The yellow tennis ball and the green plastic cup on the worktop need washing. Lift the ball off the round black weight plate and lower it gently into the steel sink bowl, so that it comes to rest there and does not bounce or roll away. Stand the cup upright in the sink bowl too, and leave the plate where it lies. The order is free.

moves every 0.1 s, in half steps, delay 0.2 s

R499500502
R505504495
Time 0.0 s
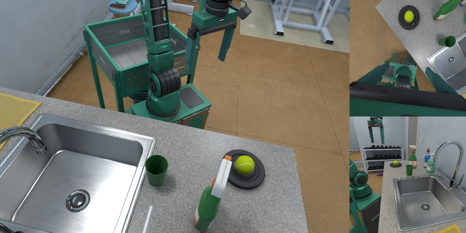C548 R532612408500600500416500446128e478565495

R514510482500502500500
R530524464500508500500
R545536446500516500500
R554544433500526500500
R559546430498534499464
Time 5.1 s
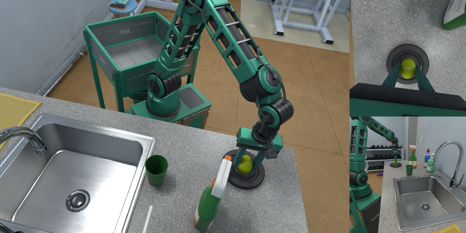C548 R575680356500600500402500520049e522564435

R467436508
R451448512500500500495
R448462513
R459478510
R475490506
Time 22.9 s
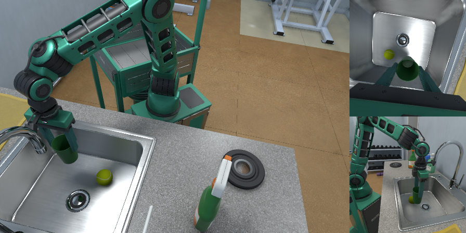C548 R413681367501600500402501520072e485566425

R499596502
R499584502
R499560502
R500536500
R498524500
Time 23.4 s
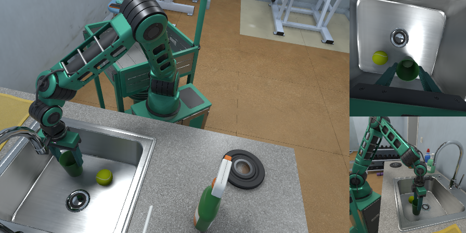C548 R413707367500600500402500520072e481573409

R499518502500502500524
hold
R500502502500500500500
hold
hold
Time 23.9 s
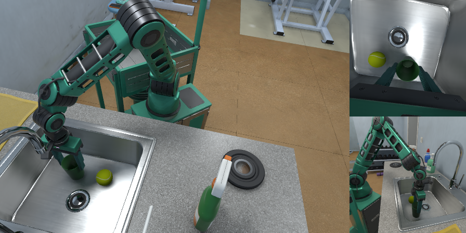C548 R413712367500600500402500521083e479576405

hold
R498498500
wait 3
R499482502
R499462502
R499436502
R499416502
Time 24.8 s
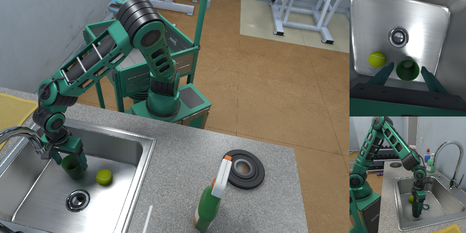C548 R413711367500600500402500521096e479575406

R499404506
R502400510
R503404520
R503414528
R504438526
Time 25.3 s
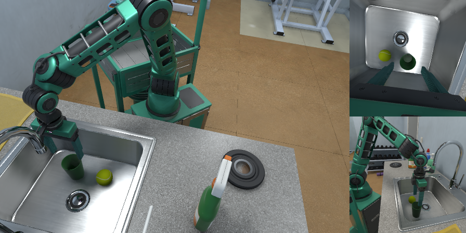C548 R413689368500600500402500521096e484568419

R503460520
R499480513
R499494504
hold
hold
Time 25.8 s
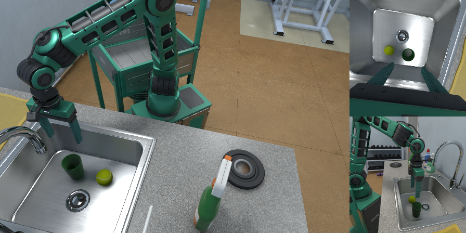C548 R414674373500600500402500521096e487563431

hold
hold
hold
hold
hold
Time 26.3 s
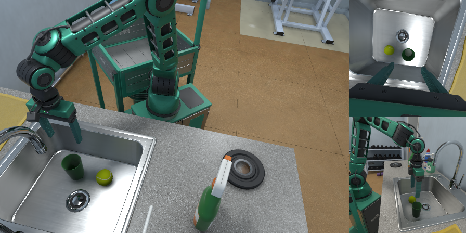C548 R414674373500600500402500521096e487563430

hold
hold
hold
hold
hold
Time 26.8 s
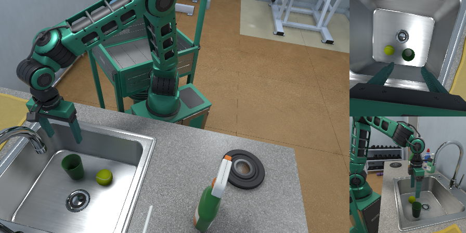C548 R414674373500600500402500521096e487563430

done
